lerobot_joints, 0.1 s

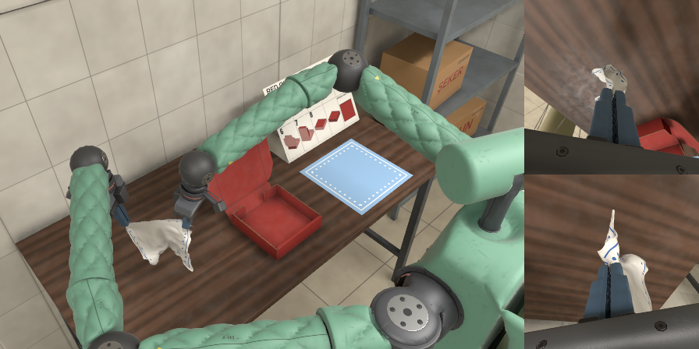R joints 110 0 -102 91 -80 69 -117, 685 323 241, 17 15 -97, -47 88 5, 2. L joints 92 58 -83 88 103 -103 -107, 810 440 244, -17 -15 -98, 64 -77 0, 2. Torso joints 609. Base. Camera -81 777 1214, 53 -51 -68, -70 -72 0
{"right_j1.pos": 110.2, "right_j2.pos": -0.2, "right_j3.pos": -101.5, "right_j4.pos": 91.5, "right_j5.pos": -80.5, "right_j6.pos": 69.5, "right_j7.pos": -117.1, "right_grip.pos": 2, "left_j1.pos": 92.4, "left_j2.pos": 58.0, "left_j3.pos": -82.8, "left_j4.pos": 88.2, "left_j5.pos": 102.9, "left_j6.pos": -102.8, "left_j7.pos": -107.5, "left_grip.pos": 2, "t1.pos": 609.3, "forward.pos": 0.0, "left.pos": 0.0, "turn_left.pos": 0.0}

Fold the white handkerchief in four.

{"right_j1.pos": 108.4, "right_j2.pos": 1.0, "right_j3.pos": -101.2, "right_j4.pos": 89.5, "right_j5.pos": -80.2, "right_j6.pos": 69.3, "right_j7.pos": -124.6, "right_grip.pos": 0, "left_j1.pos": 92.0, "left_j2.pos": 58.6, "left_j3.pos": -82.8, "left_j4.pos": 87.9, "left_j5.pos": 102.0, "left_j6.pos": -101.3, "left_j7.pos": -100.1, "left_grip.pos": 4, "t1.pos": 608.9, "forward.pos": 0.0, "left.pos": 0.1, "turn_left.pos": 0.0}
